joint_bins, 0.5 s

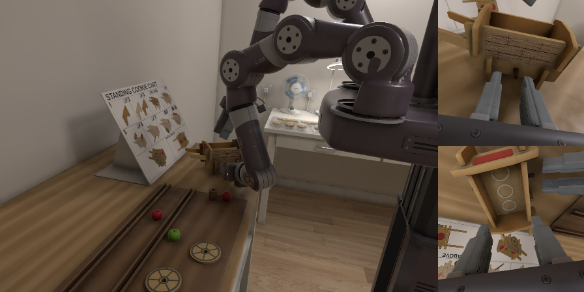R joints -7 35 27 108 -56 -17 23, 460 -88 136, 31 28 -91, -66 76 1, 53. L joints -19 84 21 102 -27 -96 167, 406 -35 39, 65 -70 -31, -73 -68 0, 28. Torso joints 861. Base. Camera 114 819 432, 34 -88 -33, -92 -38 7

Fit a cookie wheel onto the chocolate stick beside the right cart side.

128 128 127 129 127 128 129 145 191 92 150 181 114 126 112 124 128 128 128 128
